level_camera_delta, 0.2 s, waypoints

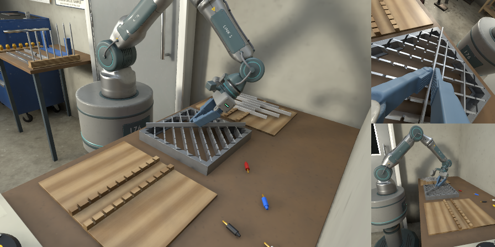R 58 395 753, -65 76 -3, -10 -5 99, 3. Base. Camera 1273, 3 47 88, 100 -6 0

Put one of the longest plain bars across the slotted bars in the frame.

R502502500500500498497 B500500500
